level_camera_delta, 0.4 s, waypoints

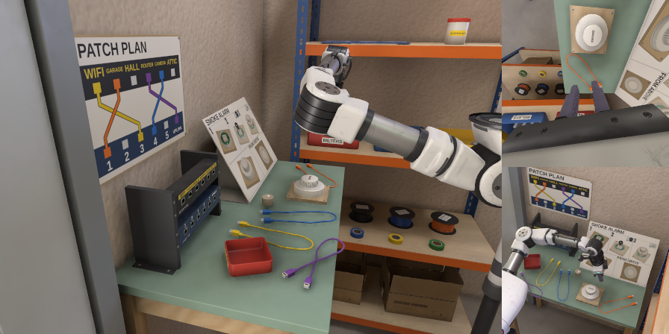R 242 280 1083, -2 97 23, -100 -2 0, 24. Camera 1407, 0 37 93, 100 0 0

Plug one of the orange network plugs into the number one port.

R502607634519468501500
